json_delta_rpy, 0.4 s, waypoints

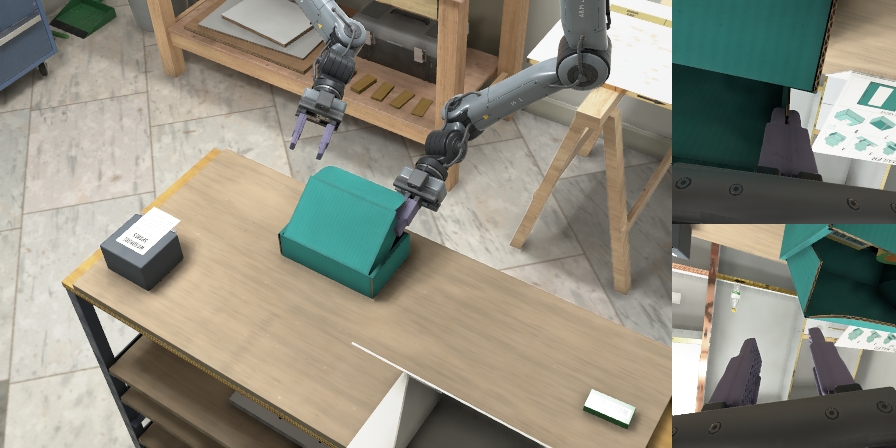R 309 -135 196, 91 30 -27, -39 85 -36, 48. L 338 103 119, 95 4 -29, -5 100 -2, 2. Base. Camera 1332 778 1380, -53 -45 -72, -59 80 -6

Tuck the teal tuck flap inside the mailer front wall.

{"right": {"position": {"x": 2.0, "y": 29.8, "z": 20.1}, "rotation": {"roll": -15.3, "pitch": -0.8, "yaw": 15.1}}, "left": {"position": {"x": 0.0, "y": 0.1, "z": 0.1}, "rotation": {"roll": -0.1, "pitch": -0.3, "yaw": 0.1}, "grip": 0.00}}
